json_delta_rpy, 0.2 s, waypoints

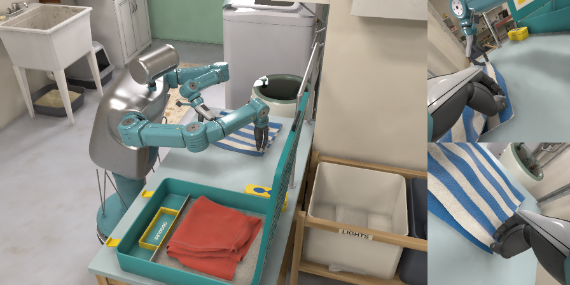R 679 -120 837, -5 -29 -95, 31 90 -30, 11, tips 15 36 124, 21 62 125, 4 63 125. L 434 -39 835, 0 -27 -96, -94 33 -9, 12, tips 15 -35 123, 20 -61 125, 4 -63 125. Base. Camera 733 -1589 1893, -14 81 -57, 99 15 -4

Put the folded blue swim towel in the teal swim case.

{"right": {"position": {"x": -0.2, "y": -1.8, "z": -0.1}, "rotation": {"roll": 0.0, "pitch": 0.1, "yaw": 0.0}, "grip": 0.37, "thumb": {"thumb_x": 0.0, "thumb_y": -14.6, "thumb_z": 1.2}, "index": {"index_x": 0.1, "index_y": 9.6, "index_z": 0.2}, "middle": {"middle_x": 0.0, "middle_y": 8.6, "middle_z": 0.8}}, "left": {"position": {"x": -2.0, "y": -2.5, "z": 0.0}, "rotation": {"roll": 0.1, "pitch": 0.0, "yaw": 0.1}, "grip": 0.37, "thumb": {"thumb_x": 0.2, "thumb_y": 13.3, "thumb_z": 1.1}, "index": {"index_x": 1.1, "index_y": -11.1, "index_z": 0.0}, "middle": {"middle_x": 0.2, "middle_y": -8.1, "middle_z": 0.1}}}
